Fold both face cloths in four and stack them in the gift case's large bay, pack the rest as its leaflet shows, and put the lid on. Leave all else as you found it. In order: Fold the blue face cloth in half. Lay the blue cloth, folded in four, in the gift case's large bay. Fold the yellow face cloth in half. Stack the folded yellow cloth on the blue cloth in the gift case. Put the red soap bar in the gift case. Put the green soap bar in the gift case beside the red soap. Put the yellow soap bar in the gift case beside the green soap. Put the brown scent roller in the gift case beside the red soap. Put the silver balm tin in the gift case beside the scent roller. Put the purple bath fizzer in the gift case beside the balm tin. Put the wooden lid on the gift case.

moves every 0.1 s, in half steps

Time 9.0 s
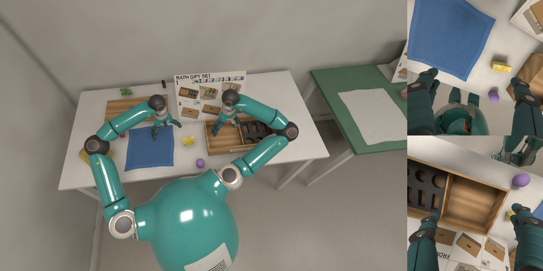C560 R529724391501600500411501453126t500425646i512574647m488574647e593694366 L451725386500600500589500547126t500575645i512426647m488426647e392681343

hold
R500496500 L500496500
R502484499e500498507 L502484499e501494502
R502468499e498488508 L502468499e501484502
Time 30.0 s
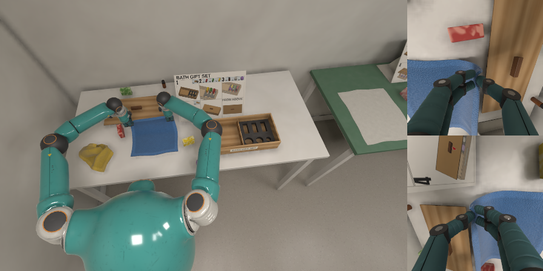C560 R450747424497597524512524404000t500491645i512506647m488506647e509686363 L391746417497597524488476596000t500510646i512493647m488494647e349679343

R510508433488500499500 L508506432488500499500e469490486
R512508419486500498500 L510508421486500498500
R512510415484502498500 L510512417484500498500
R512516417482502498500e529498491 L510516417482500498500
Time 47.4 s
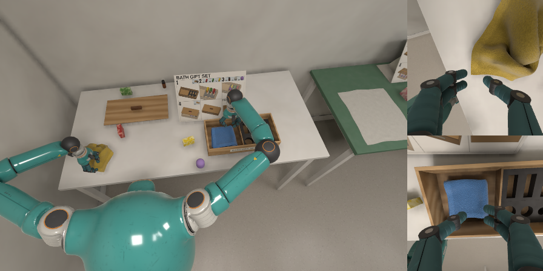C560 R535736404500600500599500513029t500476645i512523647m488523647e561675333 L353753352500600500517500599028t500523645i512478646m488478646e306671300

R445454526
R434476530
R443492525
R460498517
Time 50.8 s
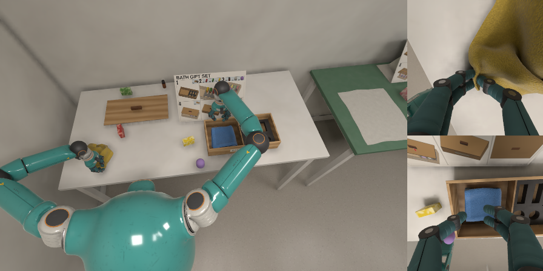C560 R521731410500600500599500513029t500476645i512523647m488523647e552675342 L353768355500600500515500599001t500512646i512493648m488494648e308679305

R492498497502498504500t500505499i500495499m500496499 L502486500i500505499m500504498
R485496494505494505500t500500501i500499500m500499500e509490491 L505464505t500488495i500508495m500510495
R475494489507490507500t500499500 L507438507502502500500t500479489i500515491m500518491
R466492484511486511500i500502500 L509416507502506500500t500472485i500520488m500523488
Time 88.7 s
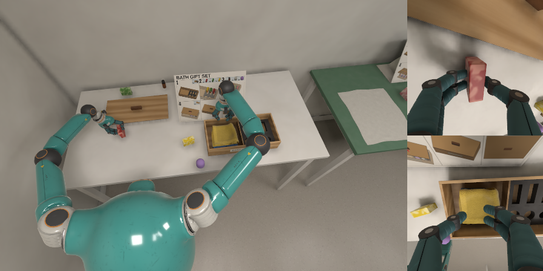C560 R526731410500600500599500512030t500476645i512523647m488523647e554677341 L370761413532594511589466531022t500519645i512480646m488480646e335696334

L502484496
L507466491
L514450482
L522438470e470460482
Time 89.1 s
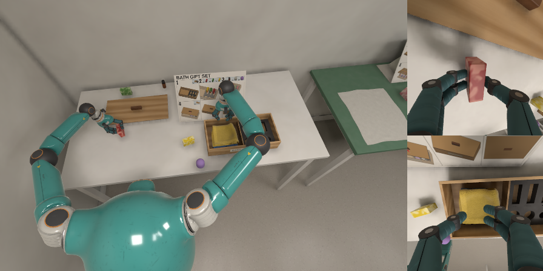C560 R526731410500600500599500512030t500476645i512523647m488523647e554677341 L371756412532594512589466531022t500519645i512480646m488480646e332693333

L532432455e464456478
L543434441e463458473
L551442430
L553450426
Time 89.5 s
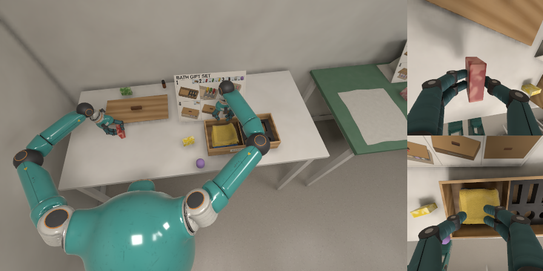C560 R526731410500600500599500512030t500476645i512523647m488523647e554677341 L380741399532594512589466531022t500519645i512480646m488480646e325684328

L551456430500500498500
L543464441
L534474454
L522484470
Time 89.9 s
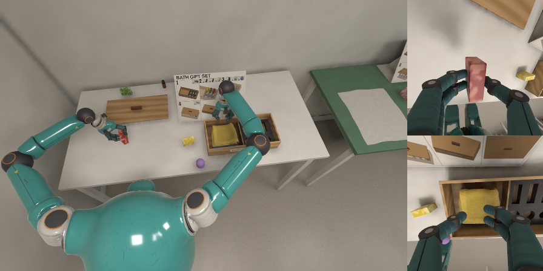C560 R526731410500600500599500512030t500476645i512523647m488523647e554677341 L390733386532594512589466531022t500519645i512480646m488480646e321679324

L512490485
L505496495
hold
hold
hold
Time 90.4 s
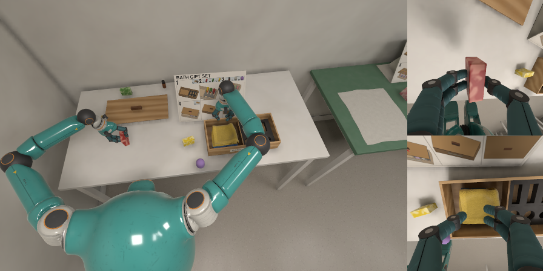C560 R526731410500600500599500512030t500476645i512523647m488523647e554677341 L391732384532594512589466531022t500519645i512480646m488480646e320678323

B501500498
B503499491
B507497481
B511495471
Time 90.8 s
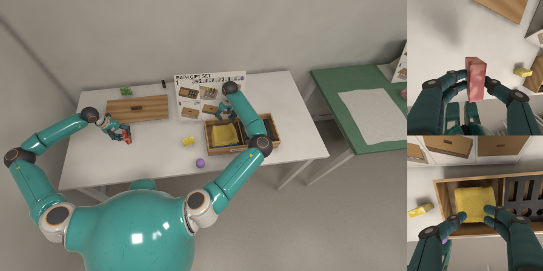C560 R532731409500600500600500509030t500476645i512523647m488523647e556677339 L396732387533594511590466527022t500519645i512480646m488480646e322678328

B514494461
B517492452
L500498500 B519491444
B522490437
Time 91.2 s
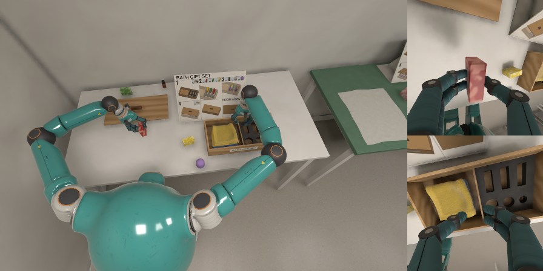C560 R555731401500600500600500494030t500476645i512523647m488523647e567677330 L417732400534594506593466514022t500519645i512480646m488480646e334678351

B524489431
B526488427
B527487422
B528486419
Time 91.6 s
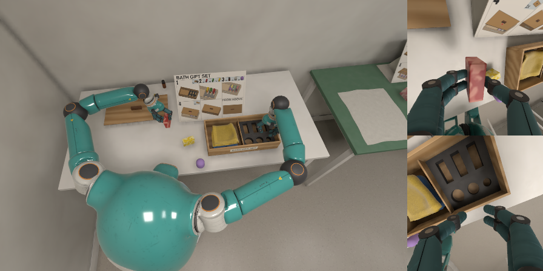C560 R586731384500600500596500472030t500476645i512523647m488523647e582677312 L452732414534594498594466492022t500519645i512480646m488480646e359678383

B529486418
B529486419
B528486419
B527486422
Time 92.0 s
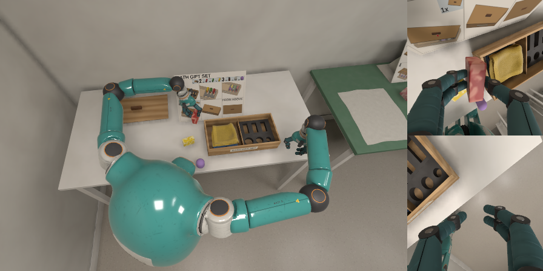C560 R615731358500600500586500449030t500476645i512523647m488523647e594677289 L492732419533594489589466470022t500519645i512480646m488480646e395678411

B526488426
B524489431
B522490438
B519491445
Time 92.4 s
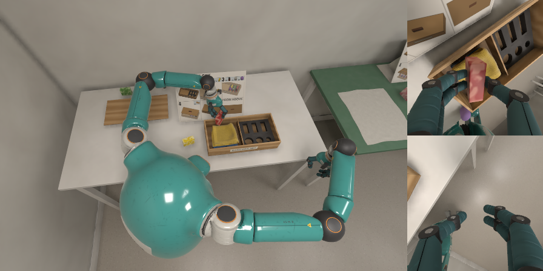C560 R634731332500600500574500433030t500476645i512523647m488523647e599677267 L525732416530594483581466453022t500519645i512480646m488480646e430678429

B516492454
B513494462
B510496471
B507497481
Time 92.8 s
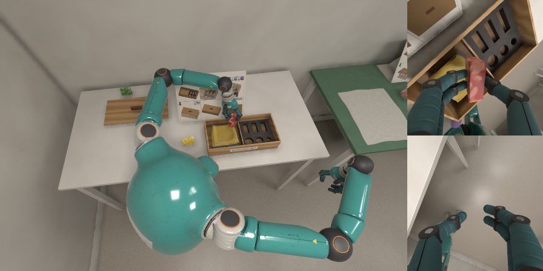C560 R642731316500600500567500426030t500476645i512523647m488523647e600677254 L543732411528594480576466445022t500519645i512480646m488480646e451678435

B503499491
hold
Lt500487496i500514495m500513495
hold
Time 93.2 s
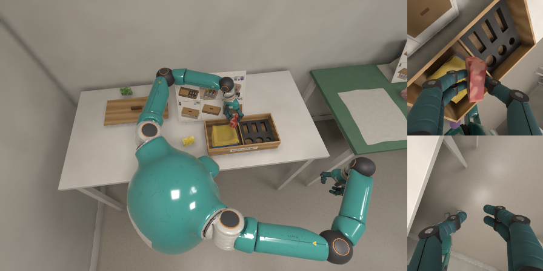C560 R641731315500600500566500425030t500476645i512523647m488523647e600677253 L543732411528594480575466444022t500520645i512480646m488480646e454678435

hold
hold
hold
hold
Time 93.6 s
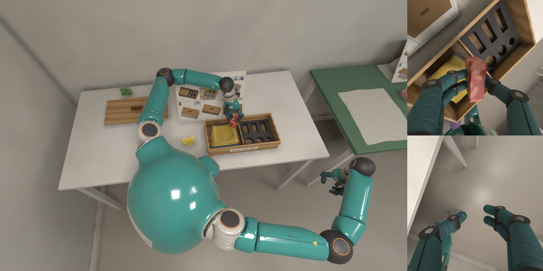C560 R642731315500600500566500425030t500476645i512523647m488523647e600677253 L544732411528594480575466444023t500520645i512480646m488480646e454678435

L511500502500498500500
L527502505500496500500
L549502505500488503500
L567502508502480504500
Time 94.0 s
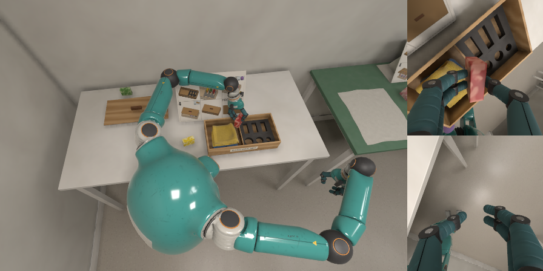C560 R642731315500600500566500425030t500476645i512523647m488523647e600677253 L551732412528594482579467449023t500520645i512480646m488480646e459679434

L586504511502470504500
L600506513502460504500
L607508514502454504500
L607510514502450504500
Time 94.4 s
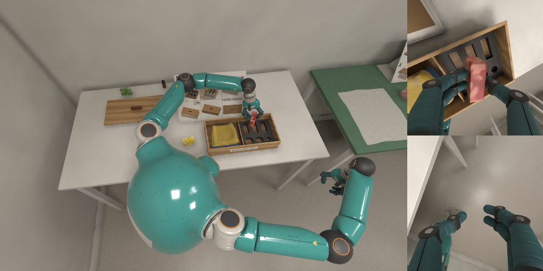C560 R642731315500600500566500425030t500476645i512523647m488523647e600677253 L572734416528595490592470474023t500520645i512480646m488480646e479680428

L596522512503450503500
L584536510503454500500
L564550509503462500500
L546560506503470500500
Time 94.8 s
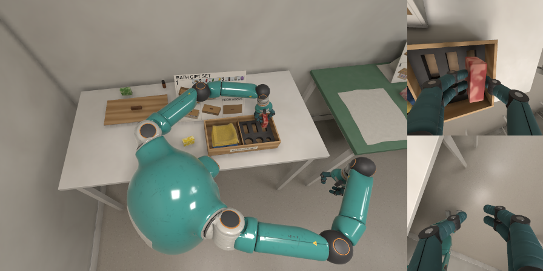C560 R642731315500600500566500425030t500476645i512523647m488523647e600677253 L588741418528596499596472501023t500520645i512480646m488480646e496683416

L527558505501480498500
L513548503501490498500
L506528502501496498500
L501514498
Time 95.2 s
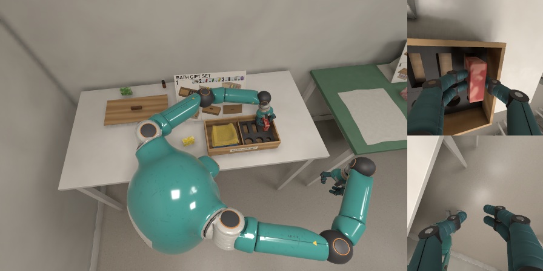C560 R642731315500600500566500425030t500476645i512523647m488523647e600677253 L592751418529596503595471510023t500520645i512480646m488480646e501688411

hold
L500502500
hold
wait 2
L499500502
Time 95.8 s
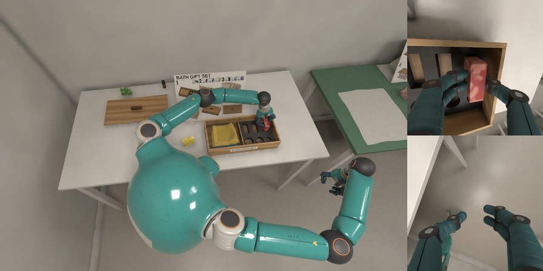C560 R642731315500600500566500425030t500476645i512523647m488523647e600677253 L592752418529596503595471510023t500520645i512480646m488480646e501689411

L499504504501498498500
L499508504
L500510503
L499510502
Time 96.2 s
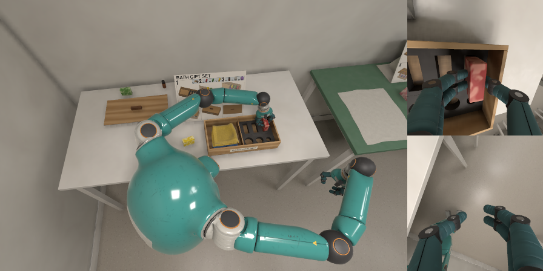C560 R642731315500600500566500425030t500476645i512523647m488523647e600677253 L592753419530595504595470511023t500520645i512480646m488480646e500689411

L499512502
L499512502
L500512500
L500510500500500497500
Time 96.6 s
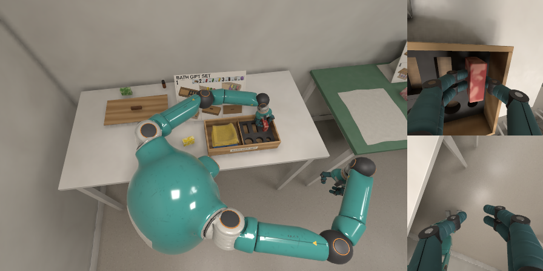C560 R642731315500600500566500425030t500476645i512523647m488523647e600677253 L592756420530595504595470511023t500520645i512480646m488480646e501691411

L500510500
L500510500500500500500
L500512500
L498512499
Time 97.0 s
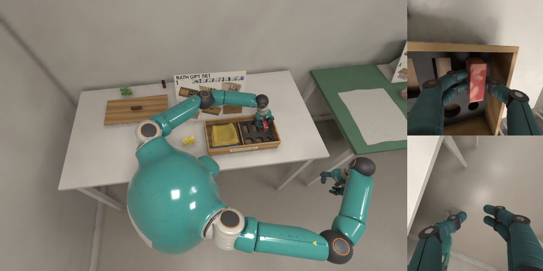C560 R642731315500600500566500425030t500476645i512523647m488523647e600677253 L592758419530595504595470511023t500520645i512480646m488480646e500692411

L498512499
L500510500
L500512500
L500514500
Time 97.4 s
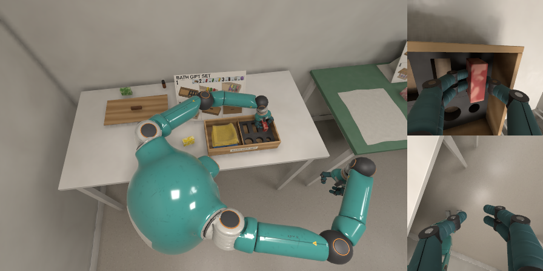C560 R642731315500600500566500425030t500476645i512523647m488523647e600677253 L592760419531595504595469511022t500521645i512481646m488481646e500693410

L500498500t500485495i500512496m500511497
R502500501 L500498500
hold
hold
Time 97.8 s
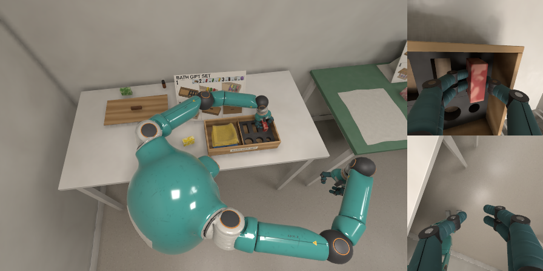C560 R642731315500600500566500425030t500476645i512523647m488523647e600677253 L592759419530595504595470511022t500520646i512481646m488481646e501693410

hold
hold
Lt500492497i500507498m500506498
Lt500499500i500501500m500501500
Lt500501500i500499500m500499500
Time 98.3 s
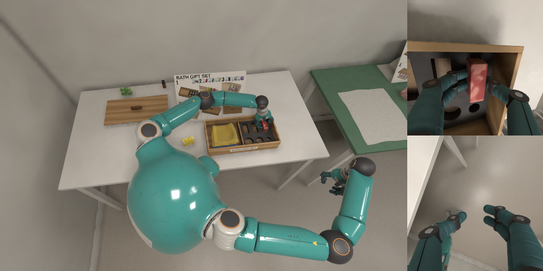C560 R642731315500600500566500425030t500476645i512523647m488523647e600677253 L592759419530595504595470511024t500521646i512480646m488480646e501693410

Lt500502500i500497500m500497500
Lt500502500
hold
Li500500499
